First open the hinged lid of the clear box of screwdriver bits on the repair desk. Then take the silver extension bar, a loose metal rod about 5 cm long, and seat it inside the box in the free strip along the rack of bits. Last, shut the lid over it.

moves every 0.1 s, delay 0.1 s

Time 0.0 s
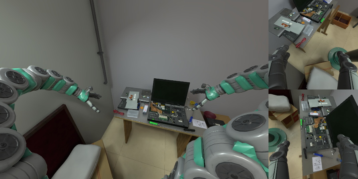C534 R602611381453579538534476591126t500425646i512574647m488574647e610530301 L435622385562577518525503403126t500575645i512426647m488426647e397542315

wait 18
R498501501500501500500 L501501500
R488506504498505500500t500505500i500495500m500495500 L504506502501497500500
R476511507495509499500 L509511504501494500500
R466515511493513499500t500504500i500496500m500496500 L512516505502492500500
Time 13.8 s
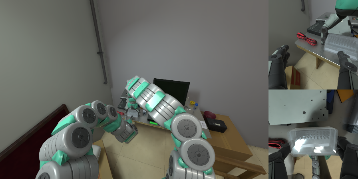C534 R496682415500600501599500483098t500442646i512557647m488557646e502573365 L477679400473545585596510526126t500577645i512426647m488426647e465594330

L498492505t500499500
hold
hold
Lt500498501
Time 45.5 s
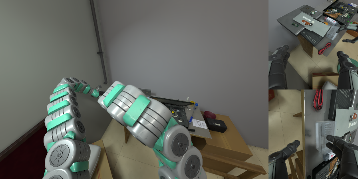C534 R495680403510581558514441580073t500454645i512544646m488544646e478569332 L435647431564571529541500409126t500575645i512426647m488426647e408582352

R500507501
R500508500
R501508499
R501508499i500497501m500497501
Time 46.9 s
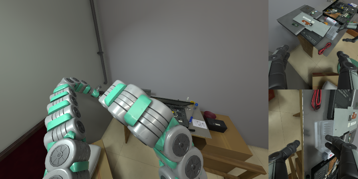C534 R495677403510581557514442580069t500454645i512540647m488540647e480566332 L435647431564571529541500409126t500575645i512426647m488426647e408583352

R517451498492503501500
R519448498491503502500
R519448498491504502500
R520447498492504501500i500501500m500501500
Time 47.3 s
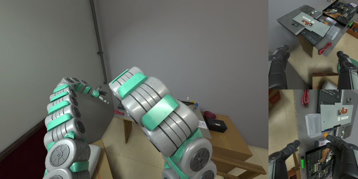C534 R502656402509587548518451585072t500454645i512544647m488544646e493546328 L435647431564571529541500409126t500575645i512426647m488426647e408583352

R522450498492503501500
R528454501492503501500
R537465503493503501500
R545480508496502501500
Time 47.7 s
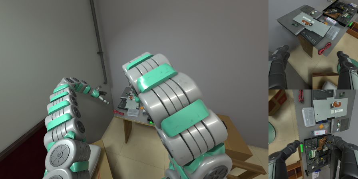C534 R512634401509592537523462589073t500454645i512544646m488544646e507531325 L435647431564571529541500409126t500575645i512426647m488426647e408583352

R551493511497501500500
R553500512
R552502512499501500500
R552503512
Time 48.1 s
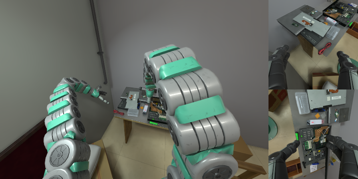C534 R534629405509594532525466591073t500454645i512544646m488544646e524526331 L435647431564571529541500409126t500575645i512426647m488426647e408582352

R550504513
R540508515499500499500
R528512518
R516516519
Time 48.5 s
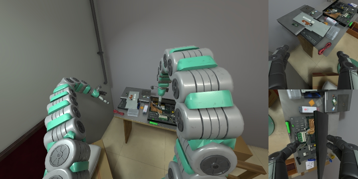C534 R553630410509595531526468591073t500454645i512544646m488544646e541528339 L435647431564571529541500409126t500575645i512426647m488426647e408582352

R508517518
R504510516
R504500515
R504494513
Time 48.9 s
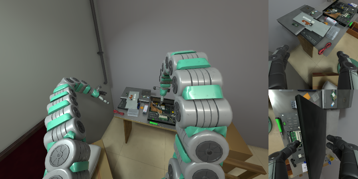C534 R560637419509595530526468591073t500454645i512544646m488544646e545533348 L435647431564571529541500409126t500575645i512426647m488426647e408582352

R503491512
R504487514501500500500
R505483519
R506480524t500503501
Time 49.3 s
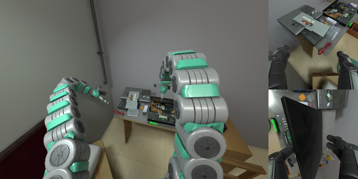C534 R561633425509595531526468591076t500451645i512544646m488544646e546533350 L435647431564571529541500409126t500575645i512426647m488426647e408582352

R507481526501500500500t500504501
R508480530502500499500t500506501
R509482532502500499500
R510485533502500500500t500507500
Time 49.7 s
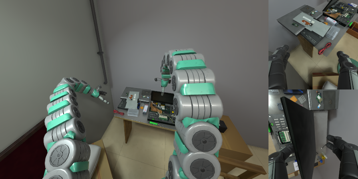C534 R564625436510594532526466591076t500451645i512544646m488544646e549533356 L435647431564571529541500409126t500575645i512426647m488426647e408582352

R510487533503500500500t500507500
R510489534
R510492536503500499500t500508500
R511495535t500508500
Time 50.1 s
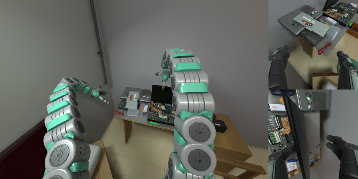C534 R568620450510593534526464590075t500452646i512544646m488544646e553537366 L435647431564571529541500409126t500575645i512426647m488426647e408582352

R511497536503500499500t500508500
R511498536
R510502534t500507500
R509503531503500499500
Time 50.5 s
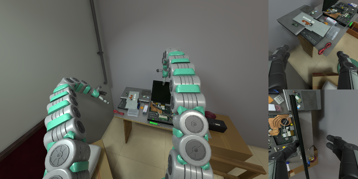C534 R573618465511593536526462589073t500455646i512544646m488544646e557547377 L435647431564571529541500409126t500575645i512426647m488426647e408582352

R507505527
R506504521
R504504514t500503499
R503502508
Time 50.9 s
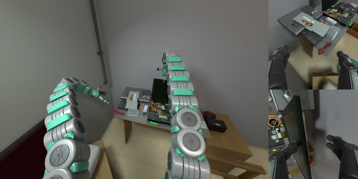C534 R576620476511592537525461588070t500457646i512544646m488544646e560559387 L435647431564571529541500409126t500575645i512426647m488426647e408582352

R501501503t500502499
Rt500502500
Rt500502500
Rt500501500
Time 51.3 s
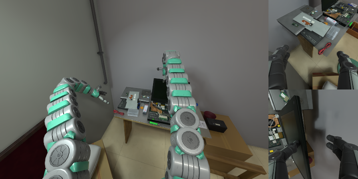C534 R576620478512592538525460588071t500456645i512544646m488544646e561561389 L435647431564571529541500409126t500575645i512426647m488426647e408582352

hold
R500500499t500499500i500502500m500502500
R499498494t500492501i500508500m500508500
R497494489t500484500i500513500m500513500
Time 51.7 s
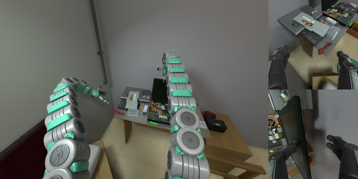C534 R576620478512592538525460588072t500456645i512545647m488545646e561561389 L435647431564571529541500409126t500575645i512426647m488426647e408582352

R496484487t500481500i500517500m500517500
R496475486t500481500i500518500m500518500
R495472481t500485500i500514500m500514500
R492474476500499500500t500492501i500511500m500511500
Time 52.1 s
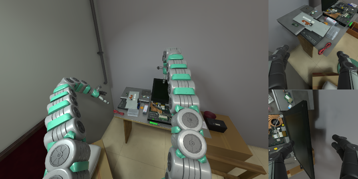C534 R575614473512591539525460588109t500436646i512562647m488562647e559552383 L435647431564571529541500409126t500575645i512426647m488426647e408583352

R490482469t500494500
R489493463i500502500m500502500
R489498460t500499499
R488500455
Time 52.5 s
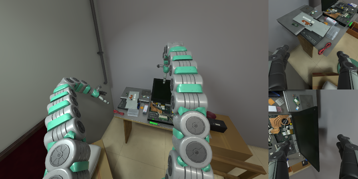C534 R571606460512591540524459588126t500426646i512573647m488573647e555537369 L435647431565571529541500409126t500575645i512426647m488426647e408583352

R488499454e483476460
R489497461e484482467
R492499472
R496500487
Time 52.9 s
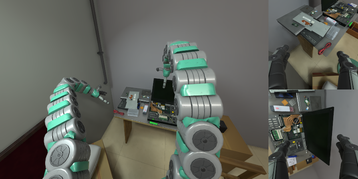C534 R566605441512591540524459588126t500426645i512573647m488573647e548527352 L435647431565571529541500409126t500575645i512426647m488426647e408583352

R499499497
hold
hold
hold
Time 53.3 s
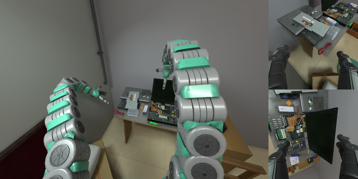C534 R565606437511591539525460588126t500426645i512573647m488573647e547526350 L435647431564571529541500409126t500575645i512426647m488426647e408582352

hold
hold
R500500500
hold
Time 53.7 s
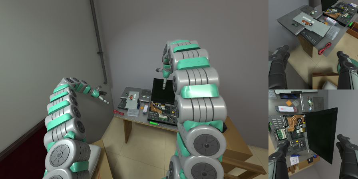C534 R565606437511592539525460588126t500426645i512573647m488573647e547526350 L435647431564571529541500409126t500575645i512426647m488426647e408582352

hold
hold
hold
hold
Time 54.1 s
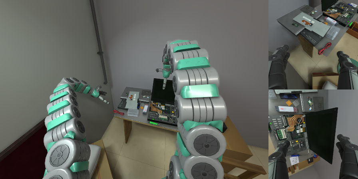C534 R565606437511592539525460588126t500426645i512573647m488573647e547526350 L435647431564571529541500409126t500575645i512426647m488426647e408582352

done
